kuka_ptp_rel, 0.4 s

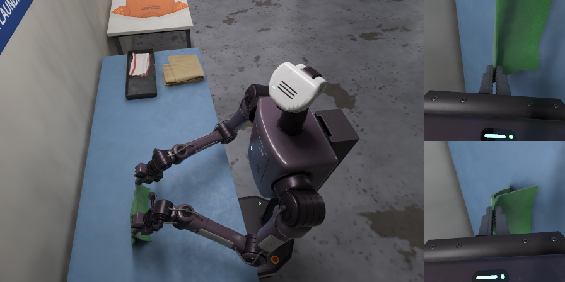R joints 19 14 -30 99 1 -74 -58, 617 -107 121, 65 -2 -76, -76 1 -65, 4. L joints 16 8 -26 99 13 -73 104, 619 108 120, 65 -1 -76, -76 1 -65, 5. Torso joints 757. Base. Camera 357 445 1105, -8 -60 -80, -99 14 0

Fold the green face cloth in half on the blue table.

R: PTP_REL {A1 0.86, A2 5.91, A3 -6.76, A4 2.16, A5 6.10, A6 5.16, A7 2.65}
R: GRIP(0.0)
L: PTP_REL {A1 -1.10, A2 4.56, A3 -3.97, A4 2.23, A5 2.19, A6 6.42, A7 3.39}
L: GRIP(4.0)
